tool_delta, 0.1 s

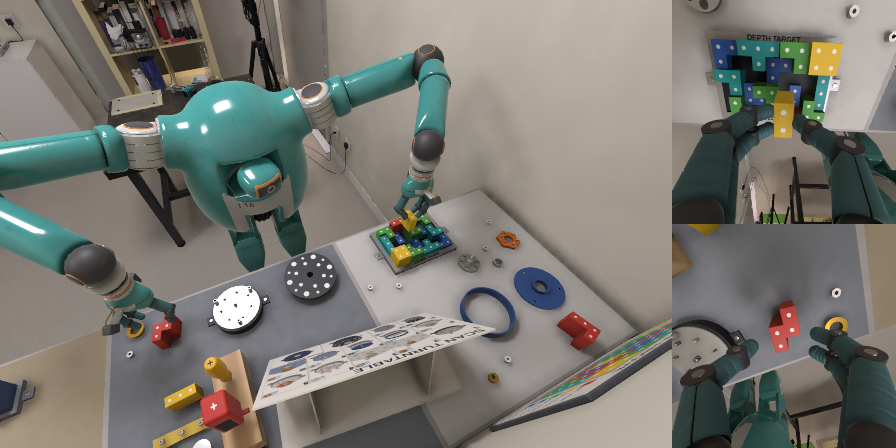R -443 681 287, -1 100 -1, -100 -1 -6, 56, tips 0 -37 145, 12 36 146, -12 36 146. L 204 656 589, -1 100 0, -91 -1 -41, 17, tips 0 17 145, 12 -17 146, -12 -17 147. Base. Camera 787, -1 76 64, 100 2 0

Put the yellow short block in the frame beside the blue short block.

R500500500500500500501t500500500i500500500m500500500 L500501505504500500485t500490496i500509497m500508497 B500500500
